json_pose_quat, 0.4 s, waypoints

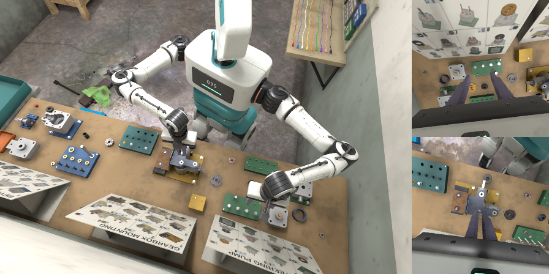R 391 23 178, 0 -1 -100, -43 90 -1, 11. L 400 400 212, 0 0 -100, 35 -94 0, 60. Base. Camera 674 333 1090, -39 -26 -88, -59 81 2
{"right": {"position": [0.391, 0.023, 0.178], "rotation": [0.001, -0.219, 0.976, -0.004], "gripper": 0.011}, "left": {"position": [0.400, 0.400, 0.212], "rotation": [0.000, -0.984, -0.177, -0.001], "gripper": 0.060}, "base": [0.000, 0.000, 0.000]}

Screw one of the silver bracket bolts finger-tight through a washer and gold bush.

{"right": {"position": [0.379, 0.077, 0.175], "rotation": [0.002, -0.491, 0.871, 0.000], "gripper": 0.000}, "left": {"position": [0.400, 0.400, 0.213]}}
